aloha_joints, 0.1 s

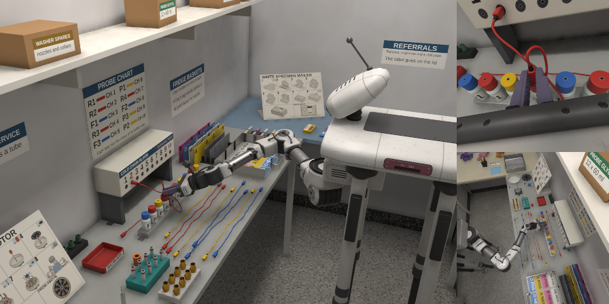R joints 54 99 -99 115 27 -46 -97, 885 61 968, 89 20 -41, 22 -98 0, 12. Torso joints 599. Base. Camera 18 1495 1934, 34 -84 -43, -93 -38 0
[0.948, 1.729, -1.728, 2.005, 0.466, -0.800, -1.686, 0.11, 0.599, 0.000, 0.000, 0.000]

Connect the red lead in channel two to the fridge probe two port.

[0.948, 1.729, -1.728, 2.005, 0.467, -0.800, -1.686, 0.26, 0.599, 0.000, 0.000, 0.000]
